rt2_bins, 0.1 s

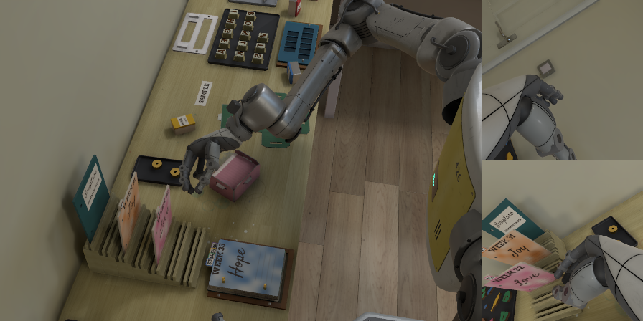R 592 -127 133, 9 90 -42, 87 -28 -41, 12, tips 16 37 134, 26 65 135, 7 65 135, -11 43 72. L 486 331 371, 79 -60 12, -61 -79 -2, 104, tips 9 10 133, 25 -112 135, 6 -113 135, -11 -113 131. Base. Camera 360 665 1176, 10 -64 -76, -98 -17 1

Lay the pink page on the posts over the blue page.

0 135 129 129 131 115 131 227 128 128 128 128 128 128 128 128 128 128 128 128 128 128 128 128 128 128 0 128 128 128 128 128 128 128 128 128 128 128 128 128 128 128
